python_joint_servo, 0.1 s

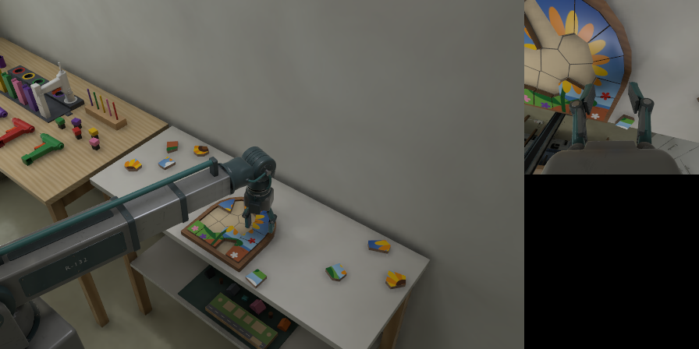R joints 15 88 108 108 0 -88 143, 703 -169 58, 0 1 -100, 38 -93 0, 55. Torso joints 603. Base. Camera -45 -809 1116, 57 48 -66, 63 -78 -2
arm.servo_j([0.255, 1.530, 0.108, 0.108, 0.005, -1.532, 2.500])
arm.gripper.move(0.055)
torso.move(0.603)
base.move(0.000, 0.000, 0.000)

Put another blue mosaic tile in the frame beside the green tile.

arm.servo_j([0.329, 1.535, 0.085, 0.085, -0.003, -1.533, 2.617])
